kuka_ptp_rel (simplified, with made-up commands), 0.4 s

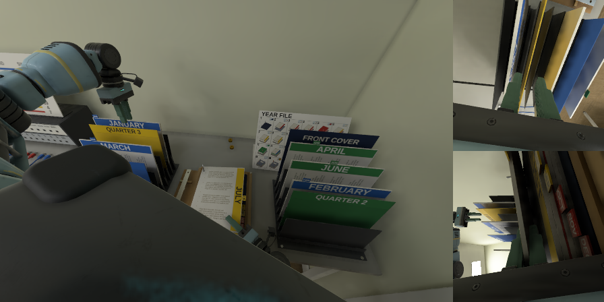R joints 11 2 -42 82 96 -31 -14, 322 154 64, 30 95 -9, 5 -11 -99, 5. L joints 122 80 -109 71 95 -102 -77, 368 642 329, -15 -6 -99, -91 -37 16, 21. Torso joints 503. Base. Head 30 45. Camera 103 41 681, 61 35 -71, 50 -87 0

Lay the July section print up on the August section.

R: GRIP(0.0)
L: PTP_REL {A1 -0.36, A2 0.19, A3 -0.07, A4 -0.01, A5 0.00, A6 0.43, A7 -0.21}
